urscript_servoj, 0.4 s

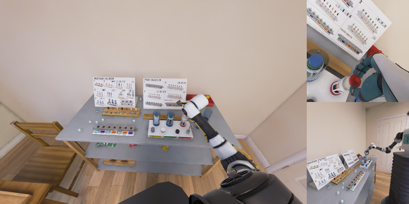R joints 8 42 107 21 -80 35, 468 -460 175, 0 -3 -100, 90 -43 2, 26, tips 15 26 124, 24 67 125, 6 67 126, -10 43 56, -22 42 51. Torso joints 461. Base. Head -22 40. Camera 69 -38 723, 71 -29 -64, -38 -93 0
servoj([0.1369, 0.7256, 1.8685, 0.3663, -1.3998, 0.6104])
rq_move(185)
set_thumb([0.015, 0.026, 0.124])
set_index([0.024, 0.067, 0.125])
set_middle([0.006, 0.067, 0.126])
set_ring([-0.010, 0.043, 0.056])
set_little([-0.022, 0.042, 0.051])
set_torso([0.461])
set_base([0.000, 0.000, 0.0000])
set_head([-0.3857, 0.6984])

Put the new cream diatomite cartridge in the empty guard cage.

servoj([0.1256, 0.7090, 1.8499, 0.3490, -1.3738, 0.6028])
rq_move(224)
set_thumb([0.016, 0.044, 0.119])
set_index([0.022, 0.058, 0.123])
set_middle([0.007, 0.059, 0.123])
set_base([0.000, 0.000, -0.0002])
set_head([-0.3872, 0.6976])
